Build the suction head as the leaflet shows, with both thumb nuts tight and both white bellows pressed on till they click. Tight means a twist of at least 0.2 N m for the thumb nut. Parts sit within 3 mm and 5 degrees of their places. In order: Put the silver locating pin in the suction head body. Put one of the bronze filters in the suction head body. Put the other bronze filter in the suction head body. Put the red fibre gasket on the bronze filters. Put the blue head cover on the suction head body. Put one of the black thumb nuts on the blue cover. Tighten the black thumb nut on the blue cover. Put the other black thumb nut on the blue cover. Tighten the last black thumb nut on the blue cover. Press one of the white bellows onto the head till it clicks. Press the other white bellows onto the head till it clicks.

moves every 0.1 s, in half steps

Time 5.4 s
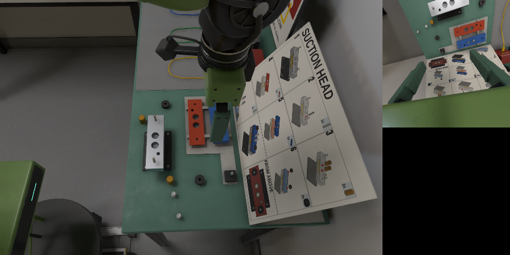C561 R510601313500600500496500600104e409491281

hold
B496500505
B484500517
B469500532
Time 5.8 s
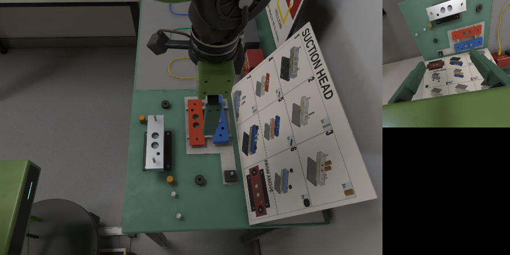C561 R504601319500600500493500600104e406492282

B457501545
B450503552
B448504554
B453506550
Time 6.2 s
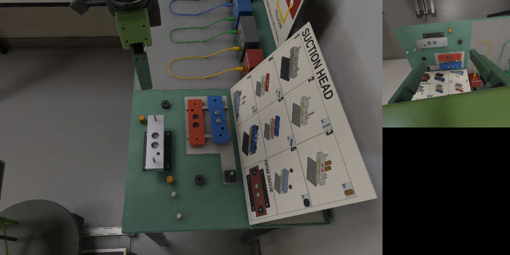C561 R471601344500600500477500597104e381491291

B462507541
B475505528
B489503512
hold
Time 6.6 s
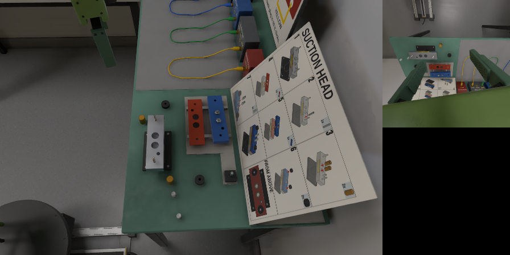C561 R455601355500600500470500595104e366491297

hold
hold
hold
hold
R511508492500508500460
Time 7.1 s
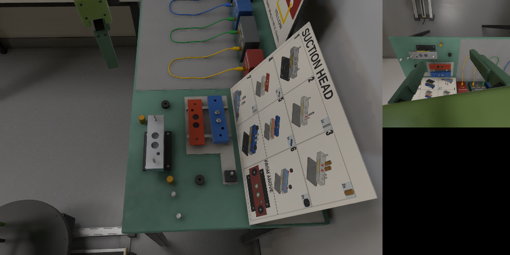C561 R456601354500600500471500596104e367491296

R524520482500518500460
R546536468500530500460
R565548456500542500460
R577558447500552500460
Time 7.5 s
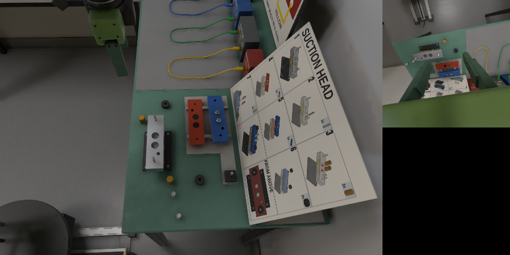C561 R465608347500600500493500600065e375494297

R582562443500556500460
R583562440500556500471
R583562440499556498500
R581564441499556498500
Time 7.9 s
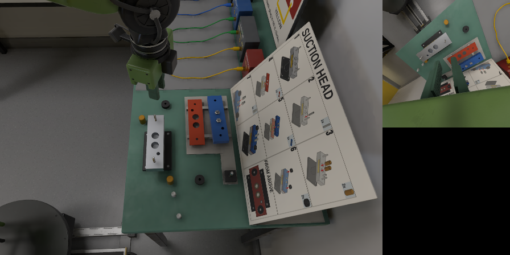C561 R483622334499600500535500594022e391501296

R581564441499556498500
R583564440499556498500
R582564443500556497500
R582566443500556497500
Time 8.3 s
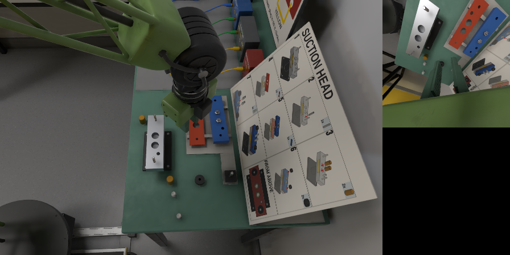C561 R502636321500600500572500570022e409510293

R579566443500556500500
R579568443500556500500
R577568447499554498500
R565560456499548498500
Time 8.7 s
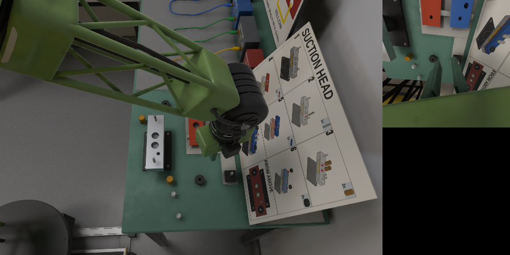C561 R517650310499600500592501538022e427522289

R549550465499538498500
R532536476499520498500
R520526487500508497500
R508514494
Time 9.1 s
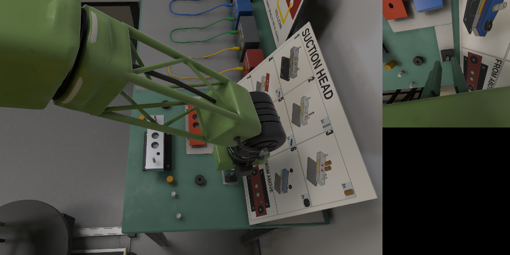C561 R527660303500600500599500515022e435529287

R502504499500500500500
hold
hold
R498512501
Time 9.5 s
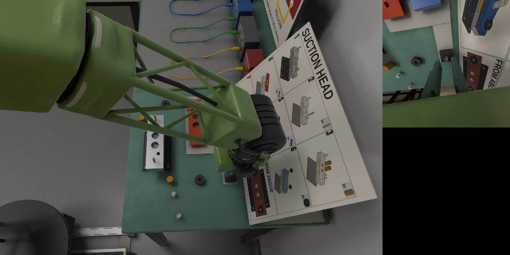C561 R527661303500600500599500515022e435529287

R498524501
R501528502
R500524500
R500516500
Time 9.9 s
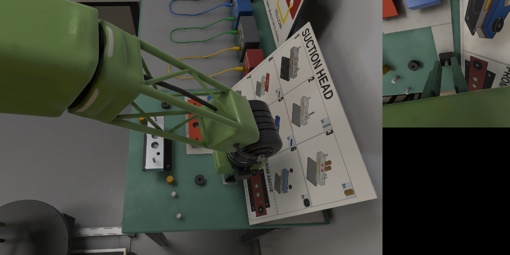C561 R527666303500600500599500515022e438531287

hold
hold
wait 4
R502500499
hold
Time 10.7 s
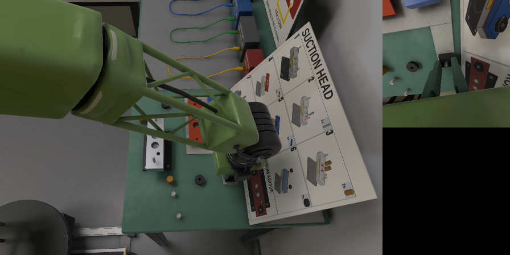C561 R528667303500600500599500515022e438532287

hold
hold
R500500500500500500478
hold
hold
